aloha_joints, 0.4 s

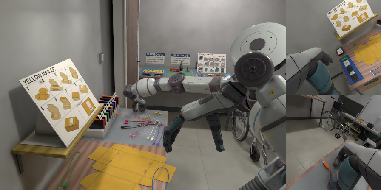R joints 107 45 -109 26 -95 94 -34, 729 -791 2, 10 -11 -99, -94 -33 -6, 9, tips 24 37 133, 26 79 135, 9 54 93. L joints 25 82 51 130 92 -101 35, 458 449 479, 0 0 -100, -100 0 0, 119, tips 21 14 152, 30 -130 154, 6 -130 154. Torso joints 421. Base. Camera 566 998 825, 7 -94 -35, -100 -8 2
[0.432, 1.440, 0.891, 2.276, 1.605, -1.770, 0.616, 1.00, 0.021, 0.014, 0.152, 0.030, -0.130, 0.154, 0.006, -0.130, 0.154, 1.865, 0.786, -1.896, 0.458, -1.662, 1.634, -0.591, 0.08, 0.024, 0.037, 0.133, 0.026, 0.079, 0.135, 0.009, 0.054, 0.093, 0.421, 0.000, 0.000, 0.000]

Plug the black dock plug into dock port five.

[0.432, 1.439, 0.892, 2.277, 1.605, -1.771, 0.617, 1.00, 0.021, 0.014, 0.152, 0.030, -0.130, 0.154, 0.006, -0.130, 0.154, 1.908, 0.836, -1.901, 0.571, -1.675, 1.663, -0.537, 0.06, 0.024, 0.039, 0.132, 0.026, 0.076, 0.134, 0.009, 0.055, 0.093, 0.421, 0.000, 0.000, 0.000]
